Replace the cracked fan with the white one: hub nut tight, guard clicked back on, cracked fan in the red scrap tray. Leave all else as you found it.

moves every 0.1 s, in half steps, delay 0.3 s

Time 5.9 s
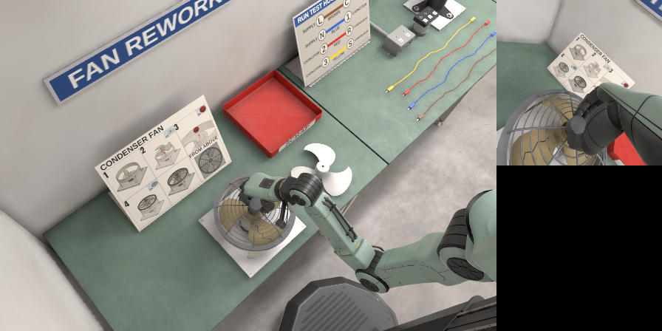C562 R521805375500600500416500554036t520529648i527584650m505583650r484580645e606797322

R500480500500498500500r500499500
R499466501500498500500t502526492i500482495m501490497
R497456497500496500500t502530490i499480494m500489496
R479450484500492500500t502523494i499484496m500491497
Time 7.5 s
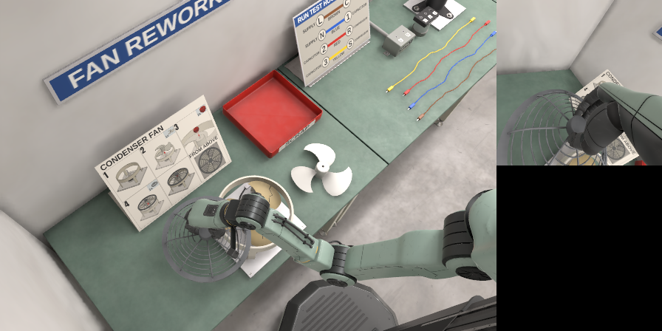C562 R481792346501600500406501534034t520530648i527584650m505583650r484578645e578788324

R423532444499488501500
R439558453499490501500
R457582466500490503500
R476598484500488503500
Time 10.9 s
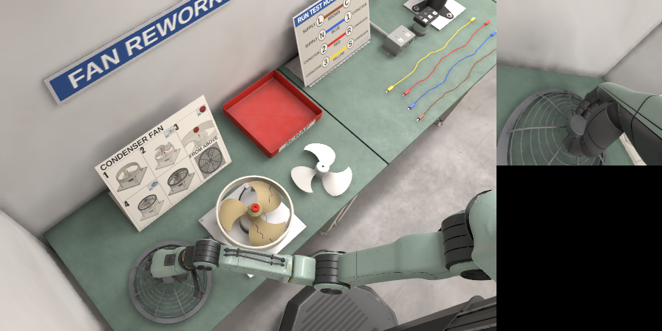C562 R454837326500600500400500509053t519521649i527592650m505593650r484592645e570785318

R504410504500512500500
R512404510499512499500
R526410522500512497500
R544424538501512499500
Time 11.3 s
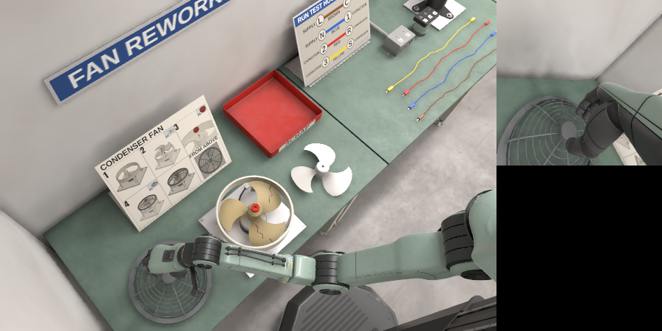C562 R454823326499600500401499515052t520521649i527592650m505592650r484592645e569784317

R562448551499514499500
R573470560499514499500
R579488563500512497500
R580498565500512497500
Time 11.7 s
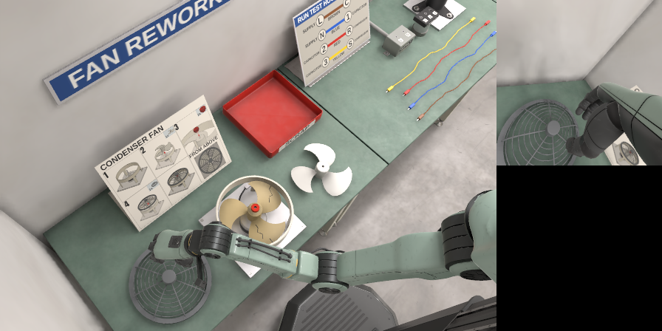C562 R462805332499600500403499525052t520521649i527592650m505592650r484592645e569784318

R579500563500512497500
R579502563500512497500
R580502565501514499500
R580500565501514499500
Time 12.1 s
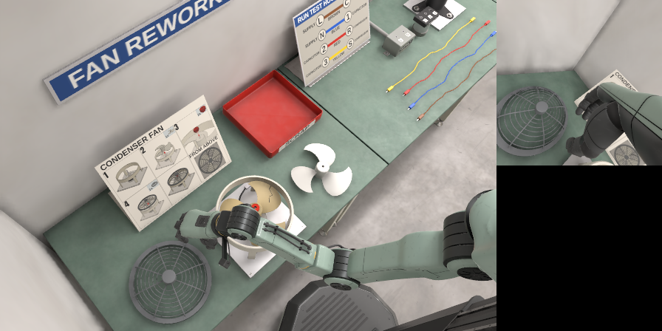C562 R479802345499600500406499534052t520521649i527592650m505592650r484592645e580789321

R580500565500512497500
R580502565500512497500
R580502565500512497500
R579502563501514499500
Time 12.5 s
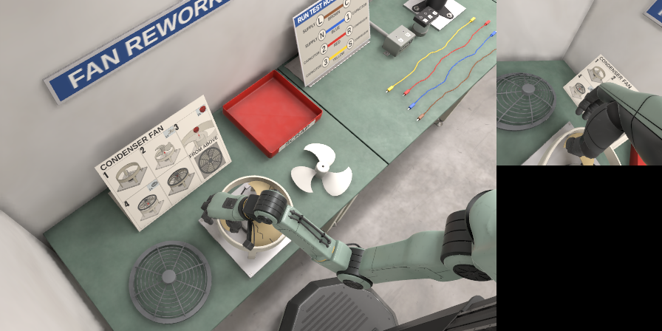C562 R495802357499600500409499542052t520521649i527592650m505592650r484592645e591793323

R566512553501512499500
R546532537
R525544521500502497500
R510546507
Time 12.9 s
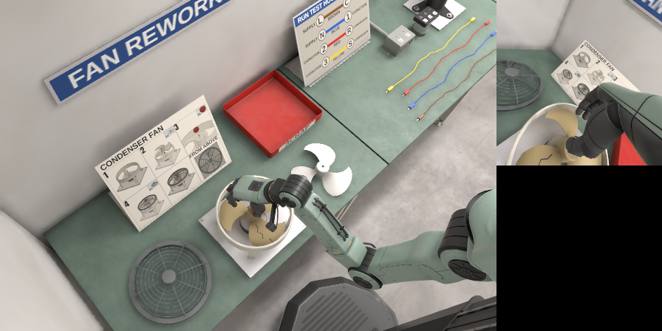C562 R514802373499600500414499552052t519521649i527592650m505592650r484592645e601796324

R494532505
R478514512
R475502520
R488500522
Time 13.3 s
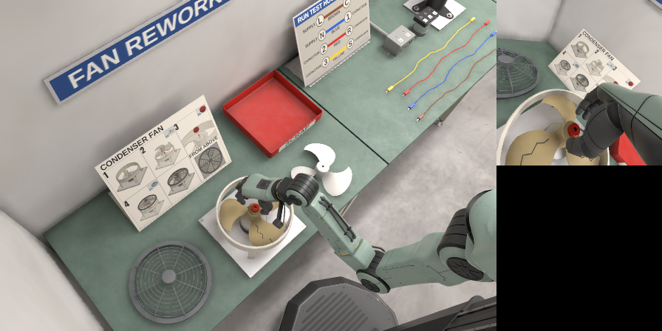C562 R519810377500600500415500553052t520521649i527592650m505592650r484592645e607797322

R494500522501502501500t499507499
R489500524t498511499
R488500519t499515499
R488500511t501518499
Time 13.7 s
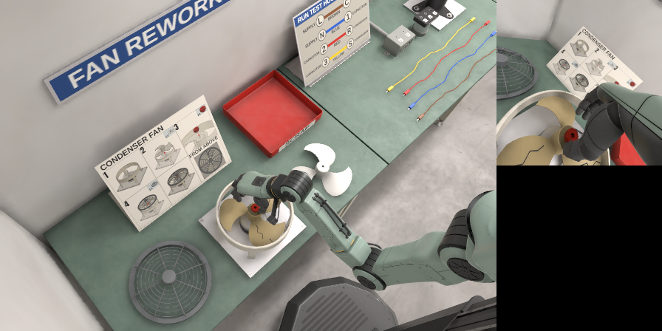C562 R516812380501600499415501553061t521512649i527592650m505592650r484592645e604796324

Rt504518499
Rt507515499
Rt509511500
R492498497t509506500
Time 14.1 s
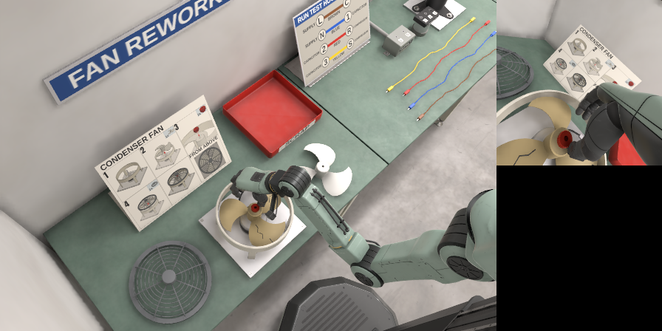C562 R515812384501600500416501554055t513518648i527592650m505592650r484592645e603796326

R484498498t510502500
R479500495t510499501
R479502489t509495501
R484502483t507493502
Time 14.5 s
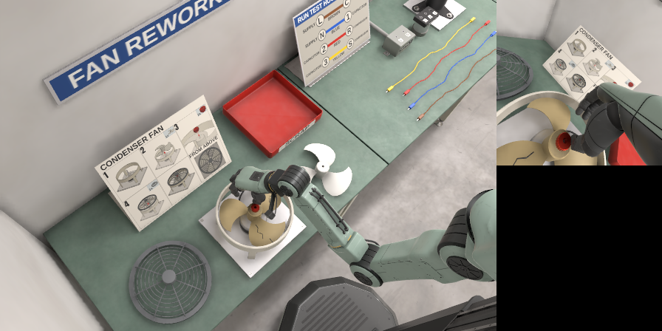C562 R514812384500600500415500553043t516530647i527592650m505592650r484592645e602796326

R492502477t505490502
R504502477t502489501
R512502478t499488501
R519502482t497487501
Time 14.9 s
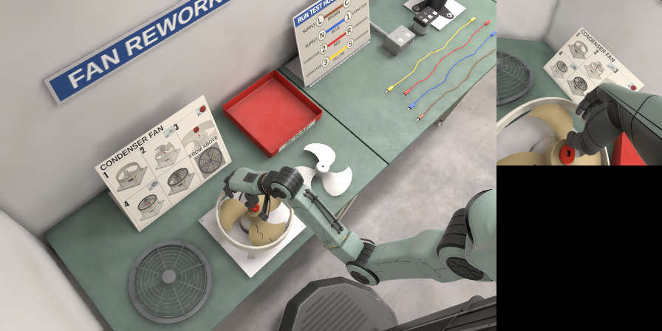C562 R509812382500600500416500554043t525530648i527592650m505592650r484592645e600795327

R524502491t494487501
R527502499t491488500
R525502509t490492500
R519500518t489497499
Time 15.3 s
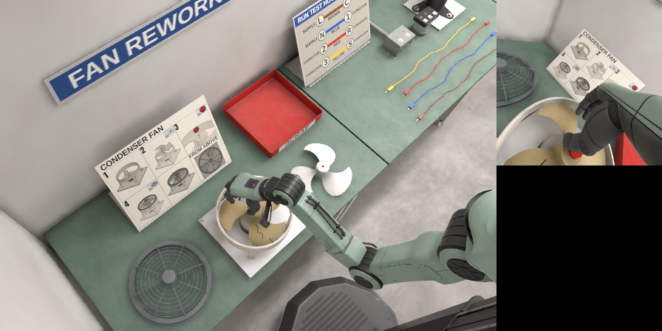C562 R511812378500600500416500554050t529523649i527592650m505592650r484592645e602796324

R509500522t490502499
R499500523t492506499
R491498522t496508500
R484498518t499511500
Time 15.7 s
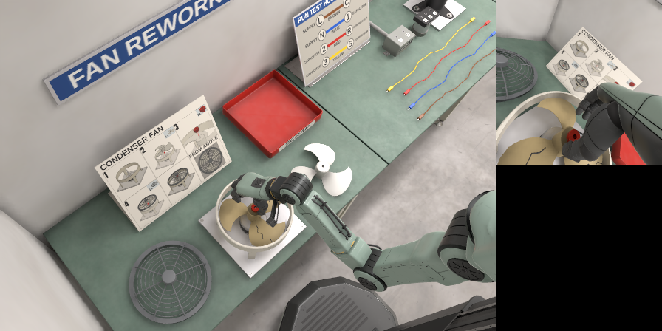C562 R516812379500600500416500554063t520510649i527592650m505592650r484592645e605797323

R478498509t502512500
R476498501t505512500
R476500492t508511500
R482500484t511509500
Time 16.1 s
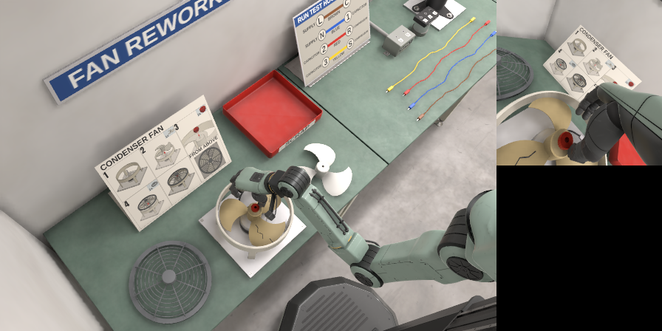C562 R514812384500600500416500554060t511513648i527592650m505592650r484592645e603796326

R489500474t512504501
R499502473t511498501
R511502476t509493502
R519502482t505489502
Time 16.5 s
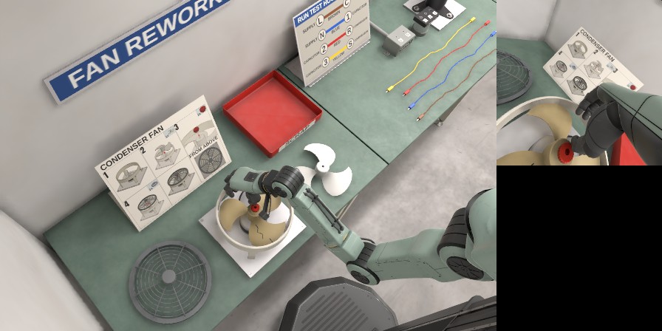C562 R510812383500600500415500553045t513528647i527592650m505592650r484592645e600795327

R524504488t501487502
R527504497t497485502
R527504508t493485501
R521502516t491488500
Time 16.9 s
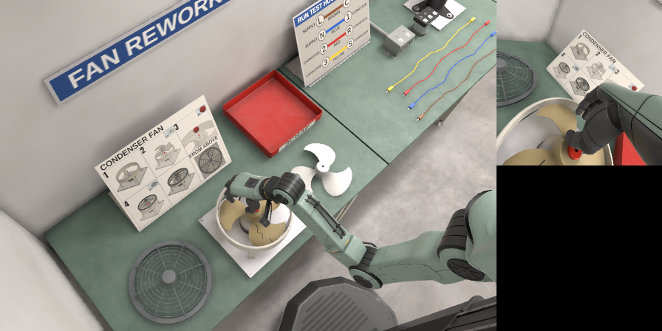C562 R511811378500600500416500554042t528531648i527592650m505592650r484592645e602796325

R513500523t489494500
R503500527t488501499
R491500522t489506499
R483498516t493510499
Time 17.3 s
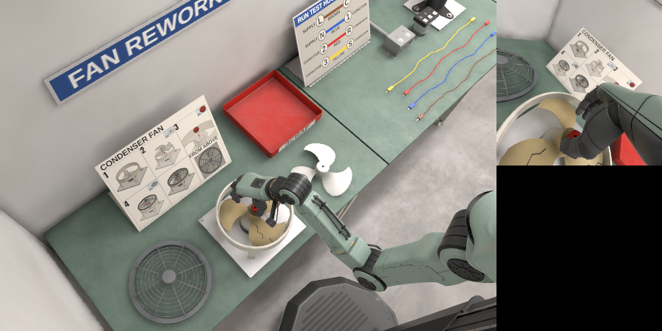C562 R515812378500600500416500554060t528513649i527592650m505592650r484592645e604796323

R478498509t498513500
R477498502t502514500
R478498494t507514500
R481500485t510512500
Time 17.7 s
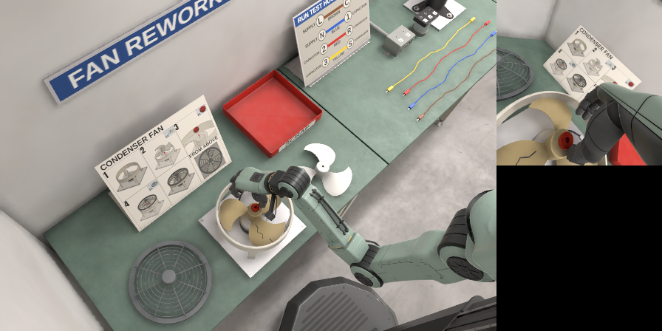C562 R514812383500600500416500554063t512510648i527592650m505592650r484592645e603796326

R489500477t510506500
R498500474t513501501
R509502475t511495502
R519504479t507491502
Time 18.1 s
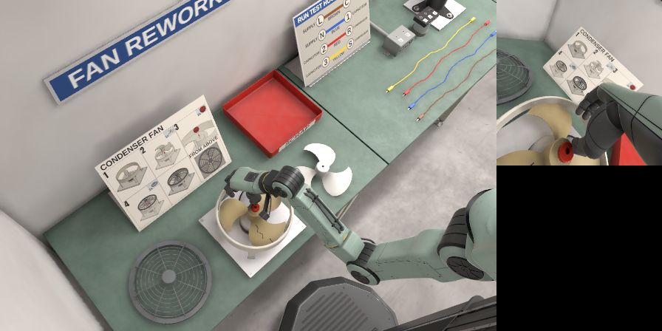C562 R510812383500600500415500553045t511528647i527592650m505592650r484592645e600795327

R524504488t503487502
R526504498t498485502
R525504506t494484502
R522504515t491486501
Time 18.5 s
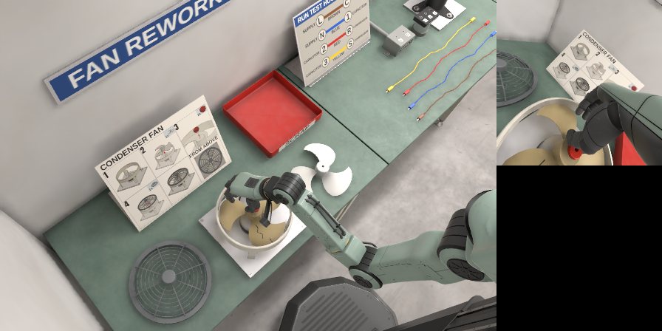C562 R511811378500600500416500554040t528533647i527592650m505592650r484592645e602796325

R516502523t490490500
R505500528t488497500
R494500525t488504500
R484500518t490510500
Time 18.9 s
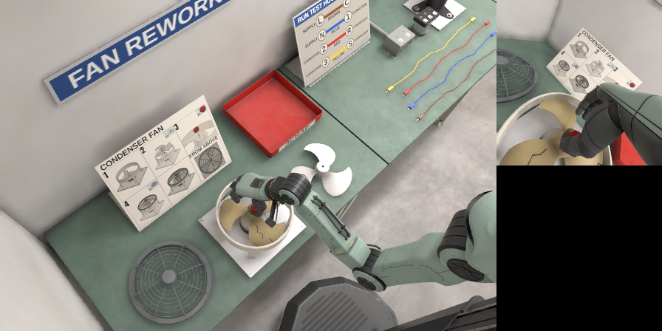C562 R515812379500600500416500554060t529513649i527592650m505592650r484592645e604796323

R477500511t494514499
R476498503t500515499
R478498494t505515500
R482498484t509512500
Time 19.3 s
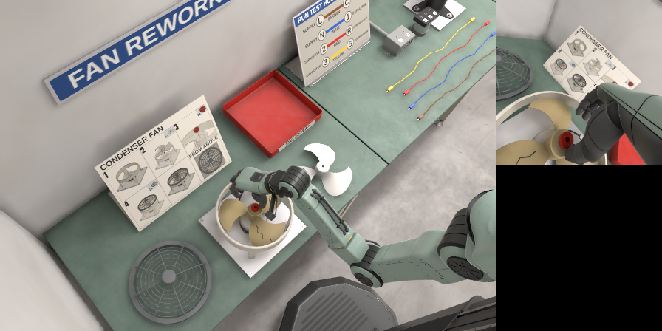C562 R514812383500600500416500554064t512509649i527592650m505592650r484592645e603796326

R489500477t510506501
R499500473t511500501
R509502475t510495501
R518504481t507490502
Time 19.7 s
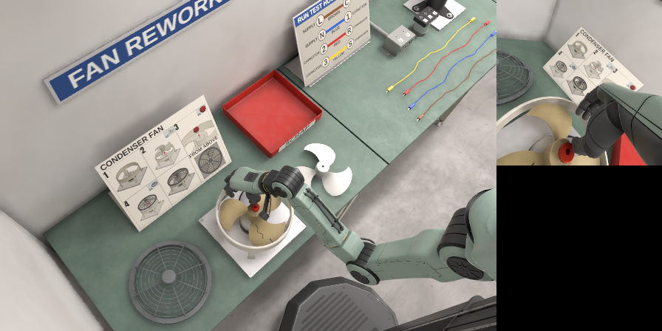C562 R510811382500600500416500554045t512528647i527592650m505592650r484592645e600795327

R524504488t504486502
R534504493t499483502
R545504496t494482502
R542504498t491486501
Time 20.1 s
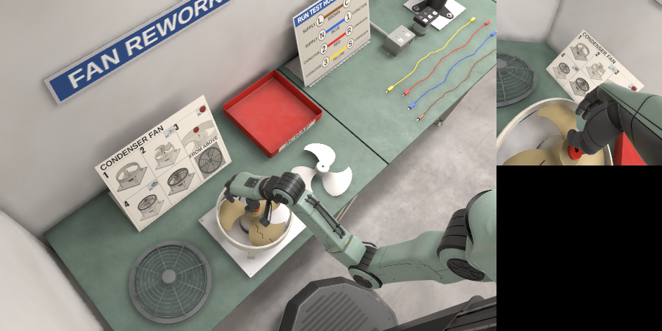C562 R511811378500600500416500554040t526533647i527592650m505592650r484592645e601796325

R524500502t492494500
R506500500t496503499
Rt498506499
Rt500506500
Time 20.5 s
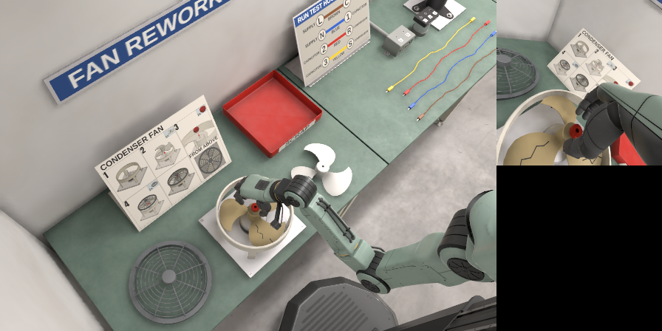C562 R519811377500600500416500554058t522515649i527592650m505592650r484592645e607797322

R500500500
R500500503
R490498518
R479498530
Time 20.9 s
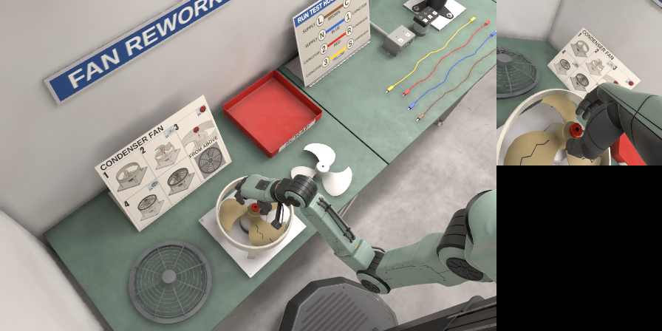C562 R519811377500600500416500554053t519520649i527592650m505592650r484592645e607797322

R478500529
R480500522t500507499
R478500515t501513499
R474498508t504515499
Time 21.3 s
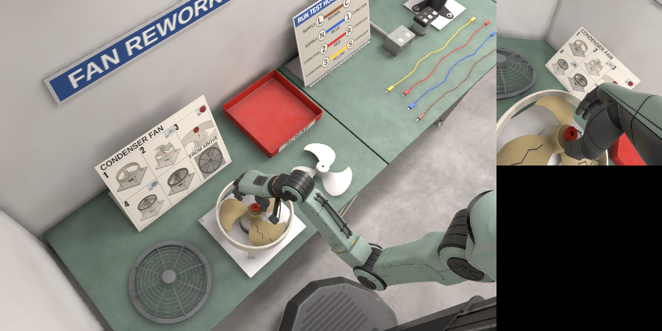C562 R516811381500600500416501554061t519512649i527592650m505592650r484592645e605796324

R472498496t507516499
R474500486t511514500
R485502478t511507500
R494500473t511502501
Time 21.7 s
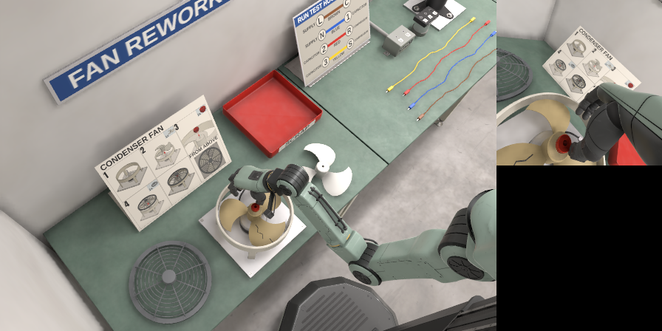C562 R513811384500600500415500553054t513519648i527592650m505592650r484592645e601795327

R498500463t506496501
R503500459t502492501
R521500470t497492501
R536502486t495493501
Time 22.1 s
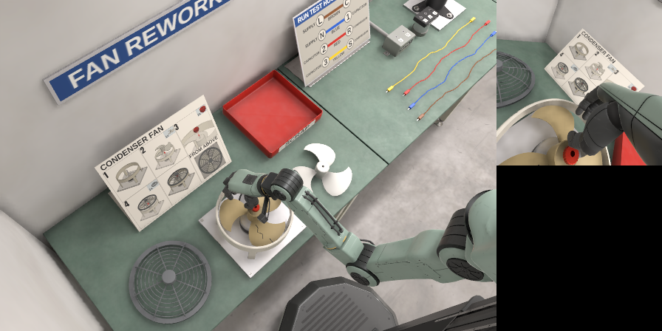C562 R509811380500600500416500554042t524531648i527592650m505592650r484592645e600795326

R542502507
R539500518t497498500
R522500515
R505500506
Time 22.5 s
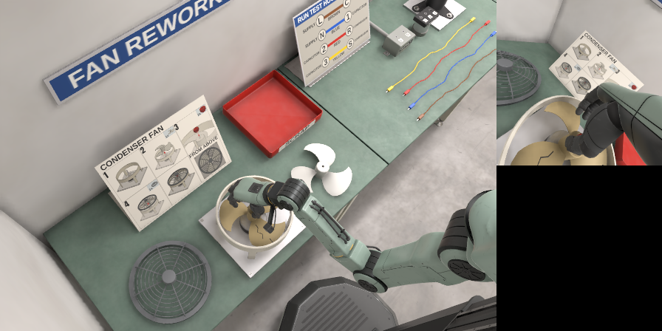C562 R514811374500600500416500554051t521522649i527592650m505592650r484592645e605797322

hold
hold
hold
R510500496t500502500i500498500m500499500r500498500
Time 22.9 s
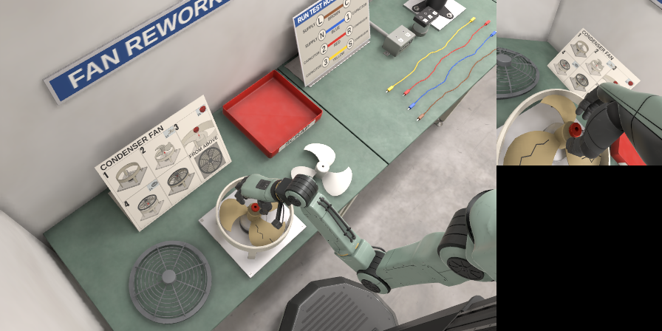C562 R519811377500600500416500554053t519521649i527592650m505592650r484592645e607797322

R517500489500504500500t500506500i500494500m500495500r500495500
R513500491500530500500t500509500i500491500m500492500r500491500
R504502496500560500500t500511500i500489500m500490500r500490500
R499500499500572500500t500511500i500489500m500489500r500489500
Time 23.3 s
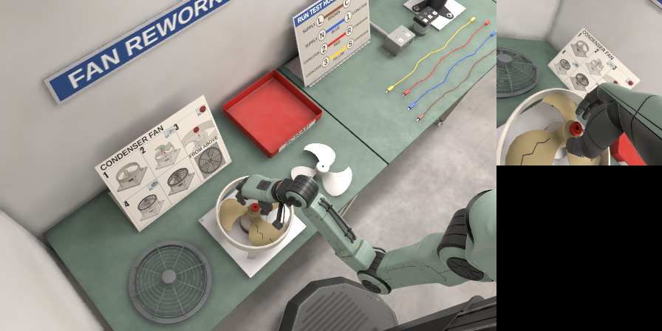C562 R520811376500600500416500554051t519521649i527591650m505591650r484591645e608797321

R497500500500574500500t500505500i500494500m500495500r500495500
R497500500501576499500t500504500i500499500m500495500r500495500
R499500501500580497500t500503499i500496499m500499500r500496500
R499500501499584499500t501512496i500490497m500497498r500495500
